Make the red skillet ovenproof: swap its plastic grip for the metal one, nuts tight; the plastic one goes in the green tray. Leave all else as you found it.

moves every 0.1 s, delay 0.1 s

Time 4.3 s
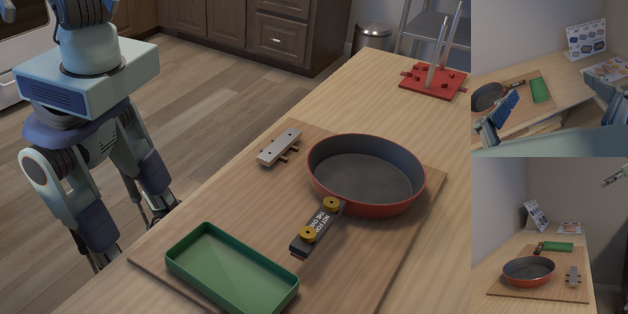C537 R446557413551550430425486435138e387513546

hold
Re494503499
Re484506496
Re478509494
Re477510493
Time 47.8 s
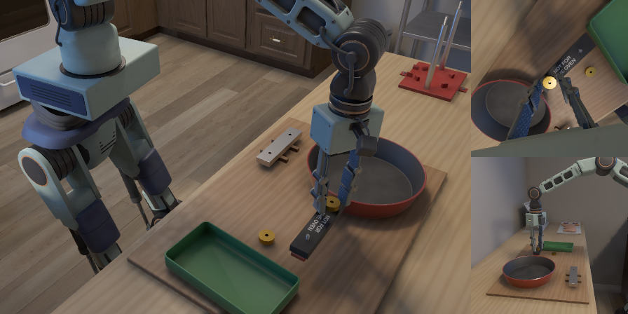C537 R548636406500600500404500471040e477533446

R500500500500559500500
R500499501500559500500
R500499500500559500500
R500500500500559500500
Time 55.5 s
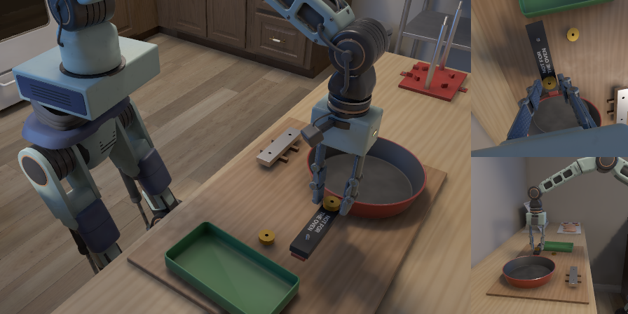C537 R548636405500600500424500565040e481532451

R500500500500560500500
R500500500500560500500
R500500500501559500500
R500500500501558500500
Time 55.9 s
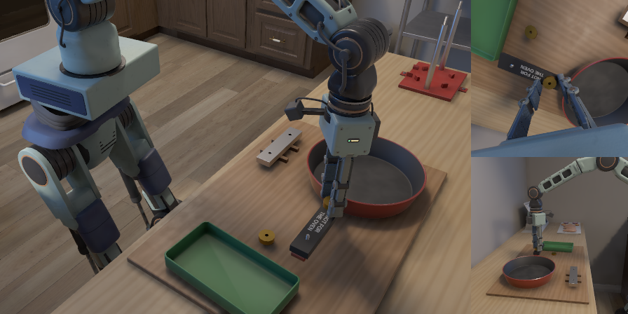C537 R548636405500600500516500599040e486532457

R500500500500559500500
R500500501500558500500
R500500500500559500500
R500500500500560500500
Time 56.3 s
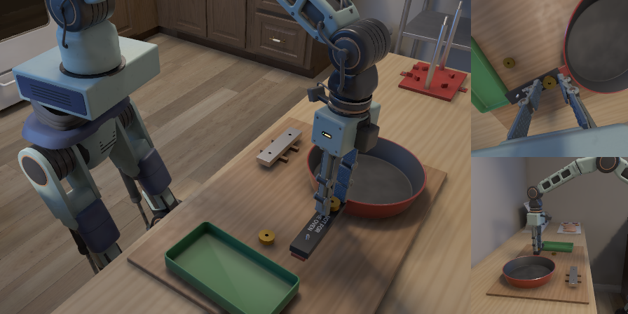C537 R548636405500600501581499559040e489532461

R500500500500559500500
R500500500500558500500
R500501500500560500500
R500501500500559500500
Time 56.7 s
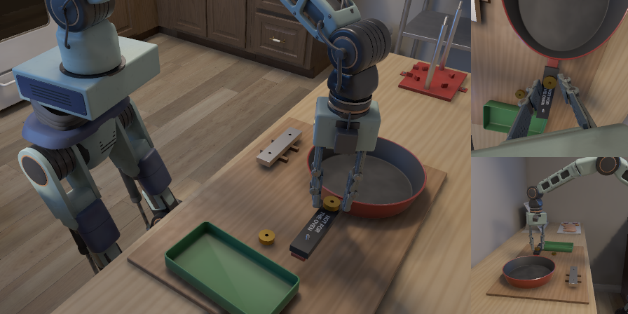C537 R548636405500600501596500473040e492534465

R500500500500559500500e510508512
R500500500500558500500
R500500500500559500500
R500500500500559500500
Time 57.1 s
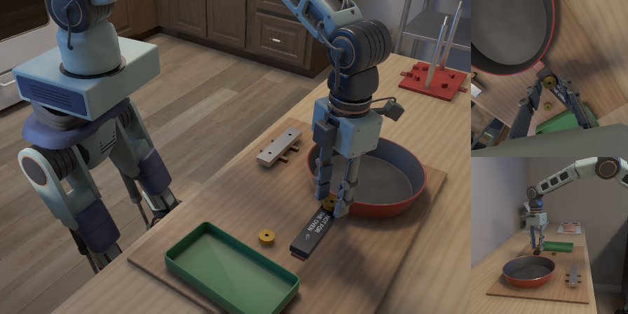C537 R548636405500600501538501408040e496537470

R500500500500559500500
R500500500500557500500
R500500500500543500500
R500501500500525500480
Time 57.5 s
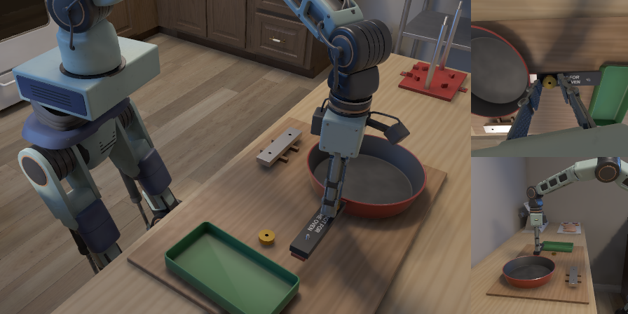C537 R548636405500600501453501412040e499540473

R500500500500512500500
hold
hold
hold
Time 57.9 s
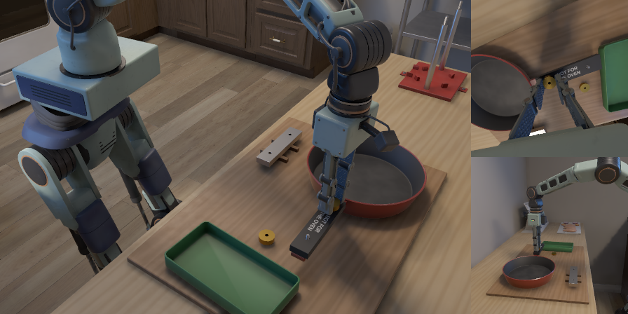C537 R548636405500600501434501425028e500541474

R500500500500500500492
hold
hold
R500500500500475500500
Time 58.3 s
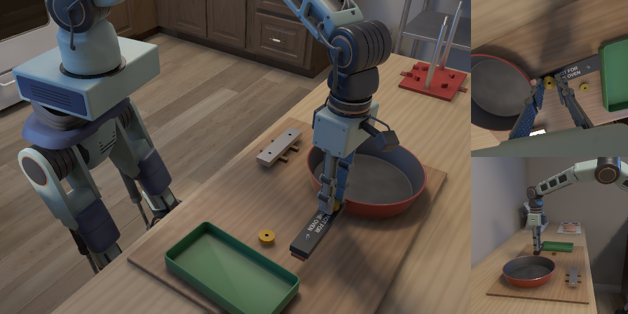C537 R548636405500600501434501425027e500541474

R500500500500450500500
R500500500500442500500
R500500500500441500500e495494494
R500500500500440500500
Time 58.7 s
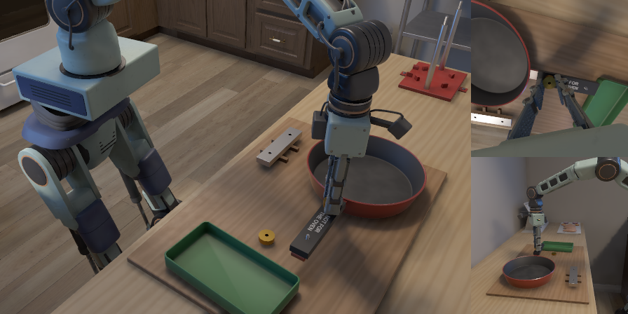C537 R548636405500600501498501400027e498539471

R500500500500441500500
R500500500500441500500
R500500501500441500500
R500500501500441500500
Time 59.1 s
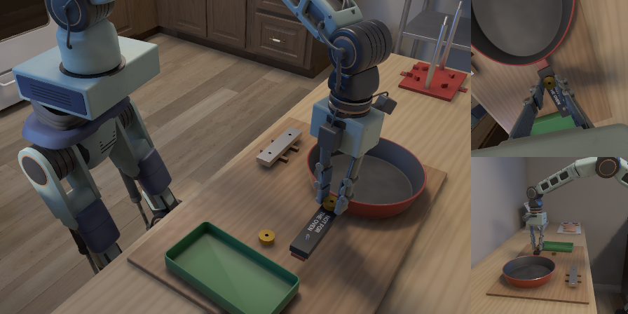C537 R548636405500600500577500436027e495536468

R500500501500441500500
R500500501500441500500
R500500501500440500500
R500500501500442500500
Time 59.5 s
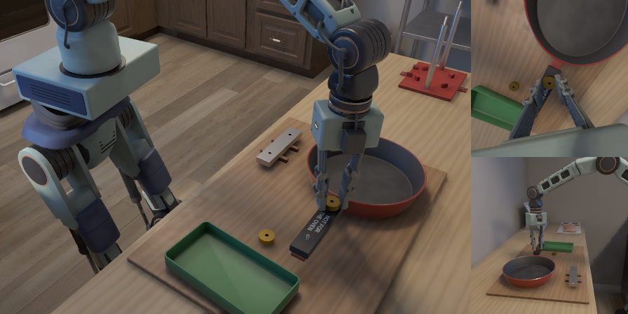C537 R548636405500600500598500521027e491533464

R500500501500441500500
R500500501500441501500
R500500500500441501500
R499500500500441500500
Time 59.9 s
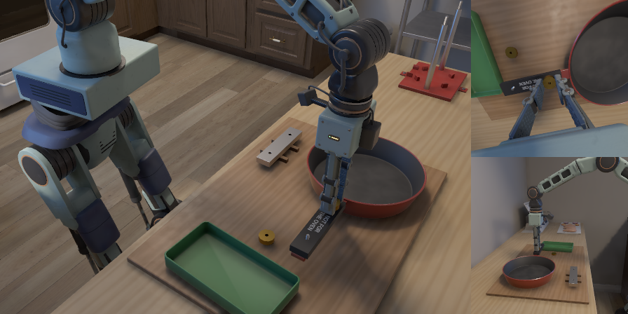C537 R548636405500600500544500590027e487532459

R499500500500441500500
R499500500500441500500
R499500500500442500500
R499500500500441500500
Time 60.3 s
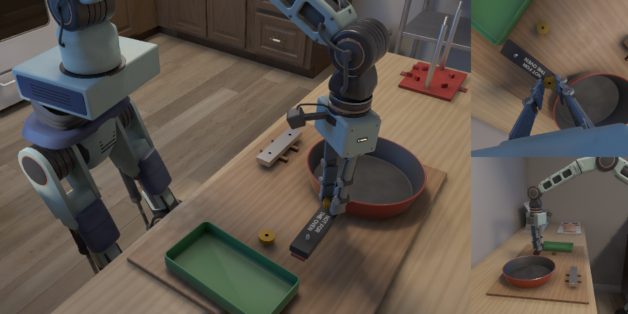C537 R548636405500600501457499590027e483532453

R499500500500441500500
R499500500499440500500
R500500500499441500500e494501493
R500500500500442500500
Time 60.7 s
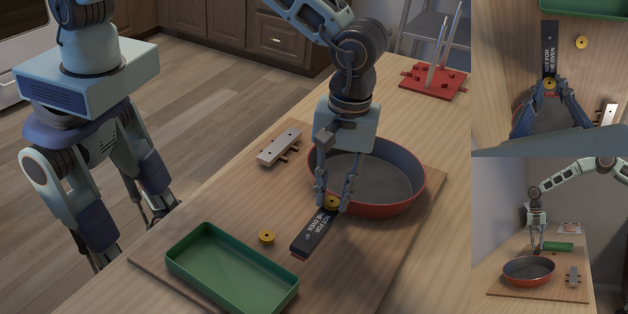C537 R548636406500600500403500522027e479532448

R500500500500442500500
R500500500500440500500
R500500500500443500500
R500500500500457500500
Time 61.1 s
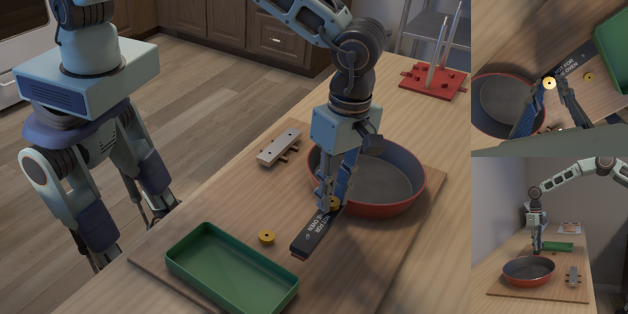C537 R548635406500600501428501431027e475534443

R500500500500475500513
R500500500500488500500
hold
hold
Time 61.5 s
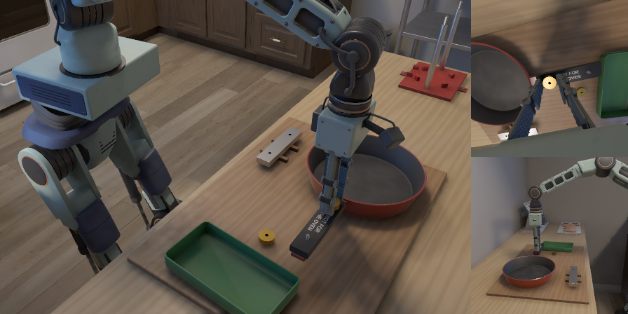C537 R548635406500600501446501416039e474534442

hold
hold
R500500500500525500500
R500500500500550500500
R500500501500557500500
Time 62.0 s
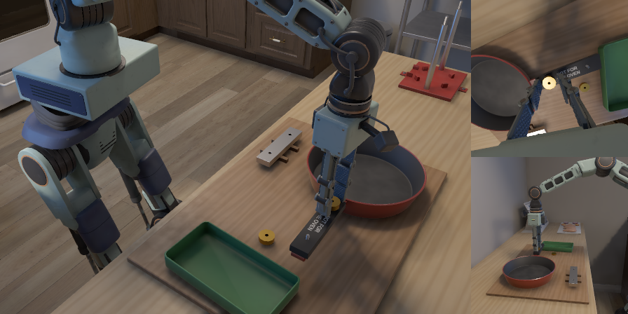C537 R548635405500600501427501432040e475534442

R500500500500560500500
R501500500500559500500
R501499500500558500500
R500499500500559500500
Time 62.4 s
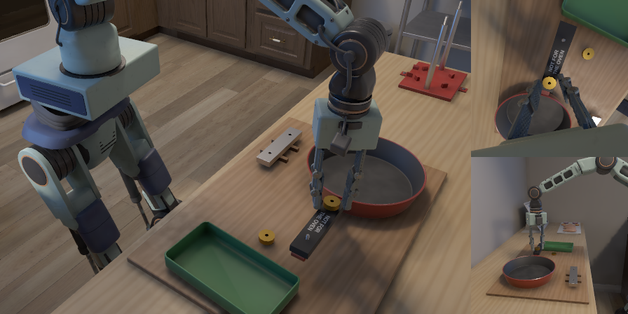C537 R548636406500600501401500515040e478532447

R499500500500560500500
R500501500500559500500
R500500500500558500500
R500500500500559500500
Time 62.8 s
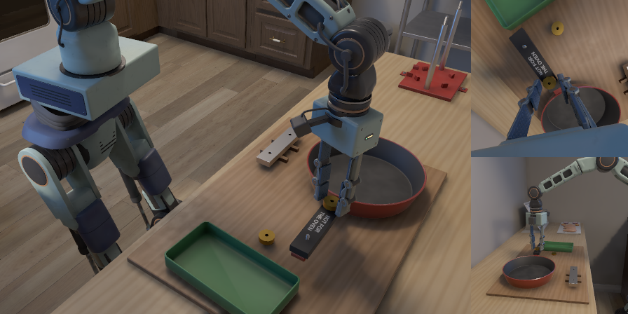C537 R548635405500600500461500592040e483531454

R500500500500559500500
R500500500500560500500
R500500500500559500500
R500500500501558500500
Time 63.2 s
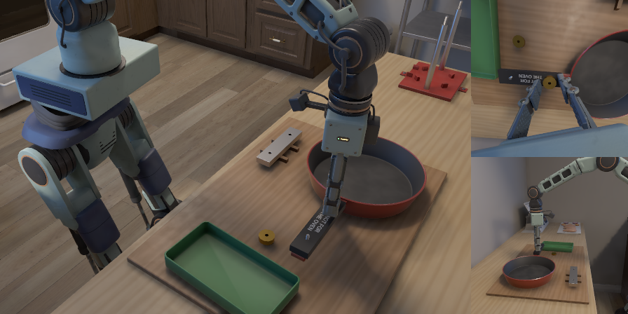C537 R548635405500600500548500588040e487532458

R500500500501559500500e511504513
R500500500500560500500
R501500501499559500500
R500500500500559500500
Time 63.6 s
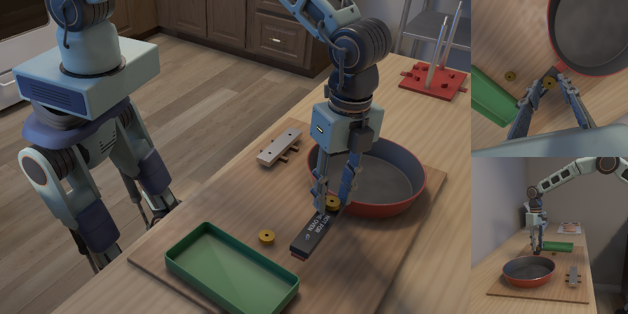C537 R548635405500600501596500529040e490533462

R500501500500559500500
R500501500500559500500
R500500500500560500500
R500500500500559500500
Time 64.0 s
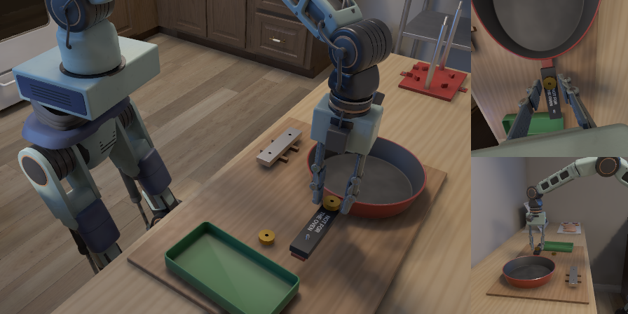C537 R548635405500600501575500433040e495536468

R500500500500558500500
R500500500500559500500
R500500500500559500500
R500500500500560500500
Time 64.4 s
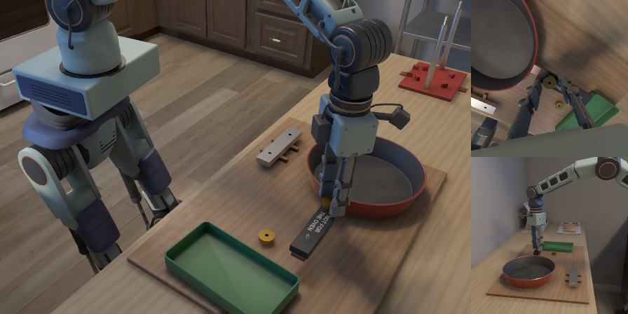C537 R548635405500600501506501400040e497538471

R500500500500556500500
R500500500500542500500
R500500500500526500480
R500500500500512500500
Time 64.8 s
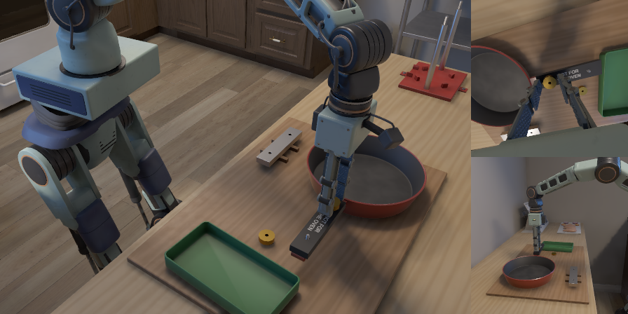C537 R548635405500600501439501421040e500541474

R500500500500504500500
R500500500
hold
hold
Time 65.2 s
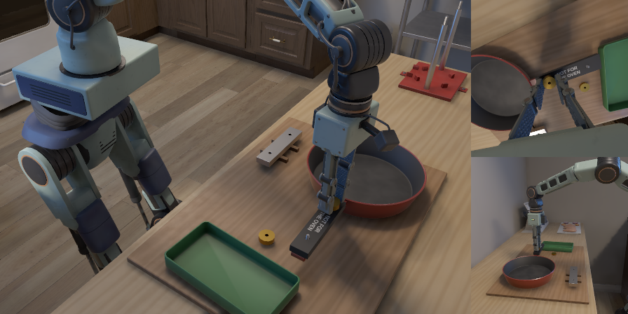C537 R548635405500600501433501426028e500541474

R500500500500499500491
hold
R500500500500500500500
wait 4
R500500500500475500500e499499499
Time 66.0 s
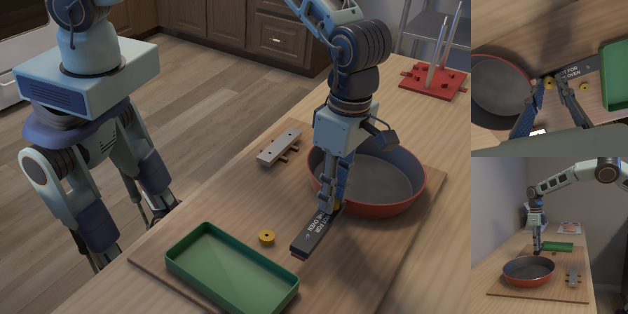C537 R548635405500600501434501425027e500541474

R500500500500450500500
R500500500500441500500
R500500500500442500500
R500500500500440500500
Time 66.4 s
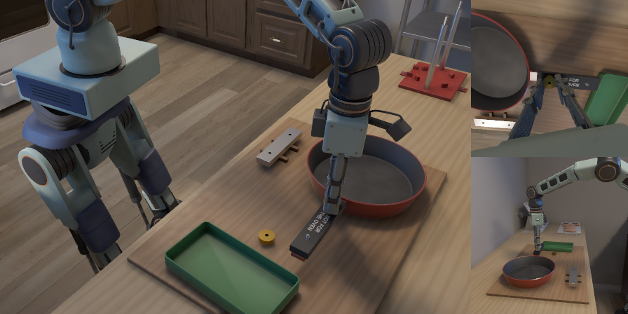C537 R548635405500600501486501401027e498539472

R500500500500441500500
R500500501500441500500
R500500501500441500500
R500500501500441500500
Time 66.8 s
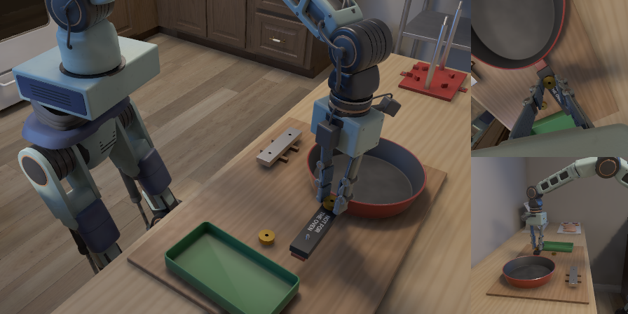C537 R548635405500600500569500428027e495536468

R500500501500441500500
R500500501500441500500
R500500501501440500500
R500500500501440500500
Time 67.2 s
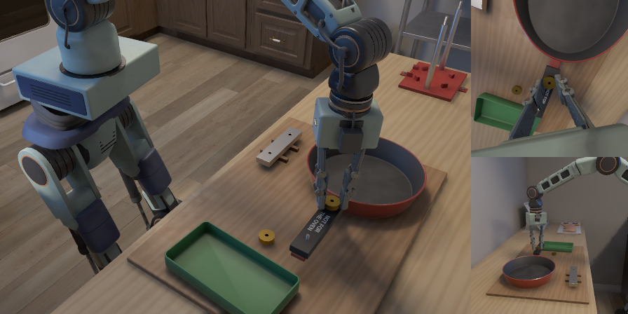C537 R548635405500600500598500520027e490533462

R500500500501440500500e493498491
R500500501500441500500
R500500501500441500500
R500500500500442501500
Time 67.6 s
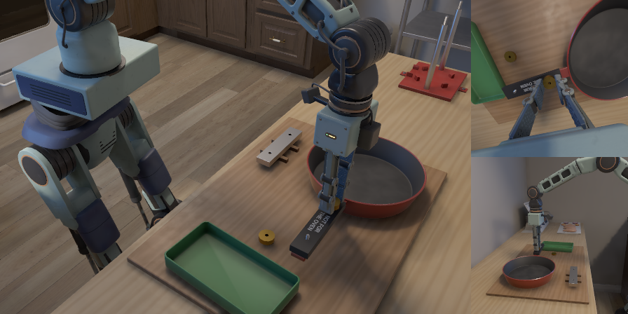C537 R548635405500600500554500584027e487532459

R500500500500441501500
R500500500500441500500
R499500500500440500500
R500500500500440500500
